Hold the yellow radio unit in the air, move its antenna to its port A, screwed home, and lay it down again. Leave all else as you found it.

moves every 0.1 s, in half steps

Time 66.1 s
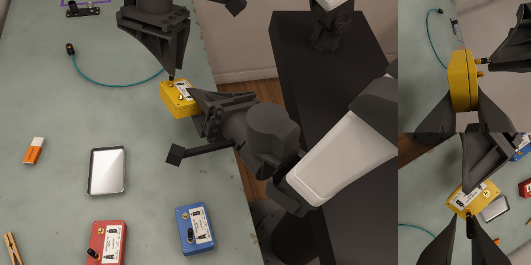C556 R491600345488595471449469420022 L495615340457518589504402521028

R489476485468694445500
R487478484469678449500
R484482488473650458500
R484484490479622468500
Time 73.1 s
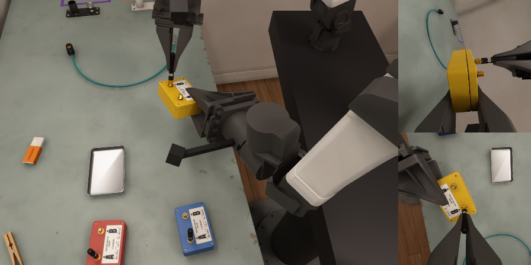C556 R490598344487595470401489507007 L494614340457518588504402521028

R498496500506454516500
R499506504514408528500
R501508504523362541500
R501512502529326548500
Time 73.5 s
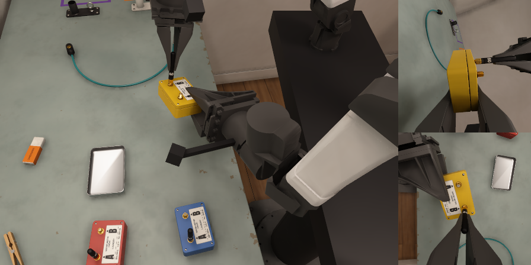C556 R489598344487595471404481480007 L494614340456517588504402521028

R503514503532306555500
R505514505533296560500
R506512508532290562500
R506512508532288562500
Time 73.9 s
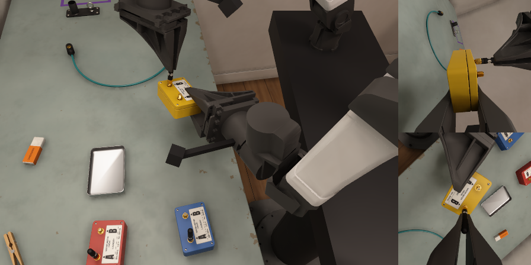C556 R490598343487595472453469418007 L494614340456517588504402521028

R504512509533286560500
R504510509534288560500
R502502507534288564500
R499494506533290568500
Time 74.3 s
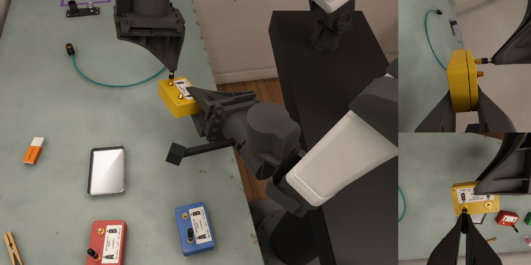C556 R490598344486595472537479410007 L494614340457517589505402521028

R497492503533292568500
R495488503533292568500
R496486501533292568500
R494486499533292566500
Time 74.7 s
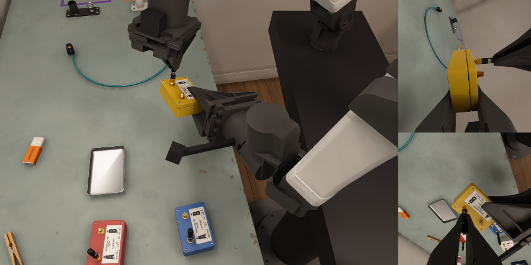C556 R491598344485595472594505466007 L495614340458518589505402522028

R492486498535294566500
R493486496534296564500
R490486500532310562500
R489486501530330555500
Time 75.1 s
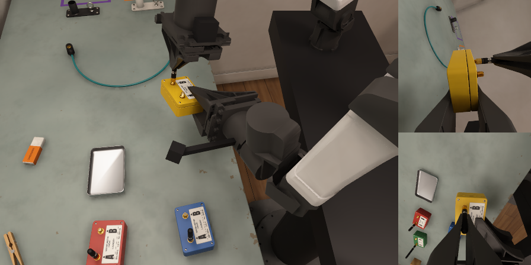C556 R491598344485595472590525536007 L495614340459518589505402522028

R488486499524366545500
R488486497517402533515
R491486496511436523500
hold
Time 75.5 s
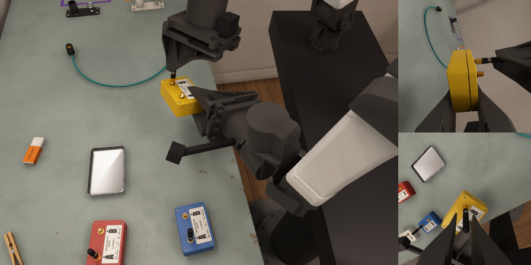C556 R490598344485595472554531578022 L495614340458518589504402521028

hold
R495492503500494506500
R500500502498528493500
R501510502493568478500
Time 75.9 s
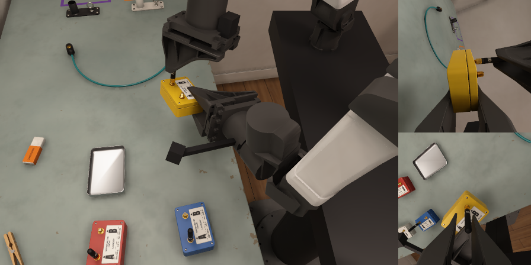C556 R490598344485595473550531581022 L495614340458518589504402521028

R501512502486612464500
R500512502480650450500
R500512500475676442500
R512512501473692436500
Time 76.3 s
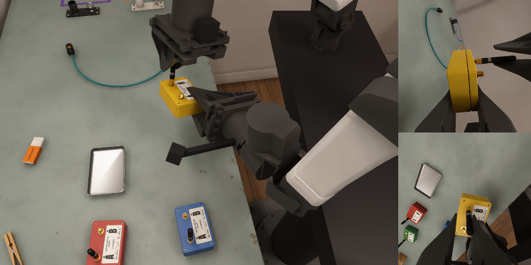C556 R489599344486595473587525542022 L495614340458518589504402521028

R516510500469702433500
R516506500469708433500
R517506498469710433500
R515504498470710431500
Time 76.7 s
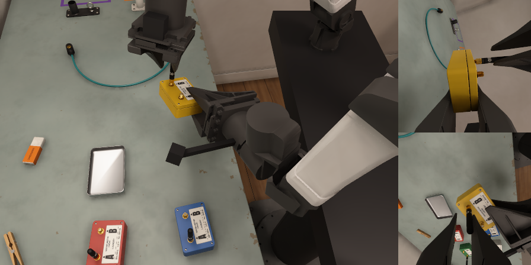C556 R488599345486595471593502463022 L495614340457518589504402521028

R514500493467710432500
R511494490465708436500
R507486487464708437500
R504482484464708437500
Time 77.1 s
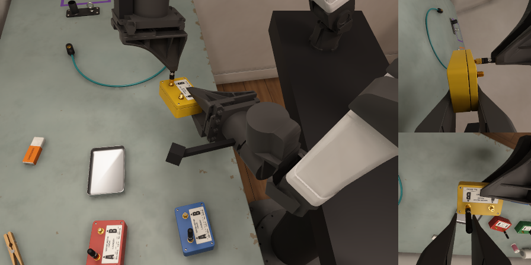C556 R489599346486595471533477408022 L495614340457518589504402521028

R502482484462708437500
R500478485462708439500
R496470484463708441500
R489468485463706443500
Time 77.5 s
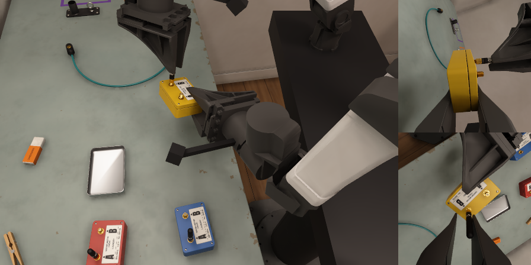C556 R491599345487595472449469420022 L495614340457518589504402521028

R487472484466694446500
R488478483467676451500
R485484484471650458500
R484486488477620468500
